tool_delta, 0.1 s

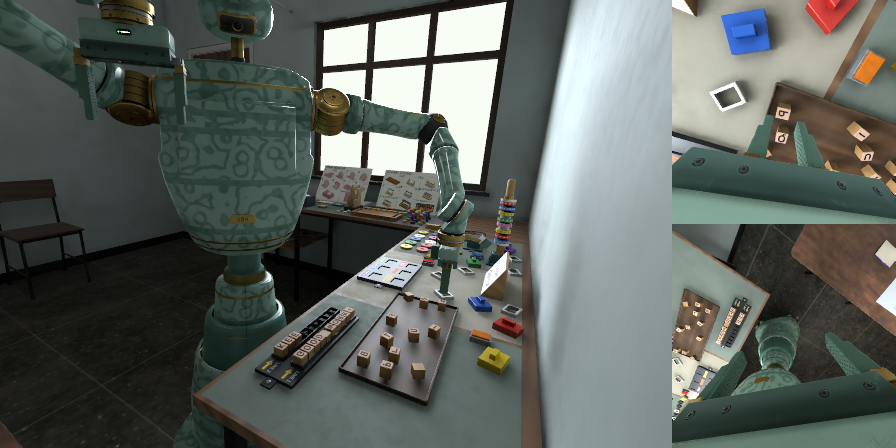R -305 -32 517, 0 100 0, -96 0 -27, 110. L 307 362 799, 0 100 1, -37 1 -93, 31. Base. Camera 437, 1 24 97, 100 -4 0

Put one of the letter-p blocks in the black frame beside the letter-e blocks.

R500500500 L500500504500500500500 B500500500
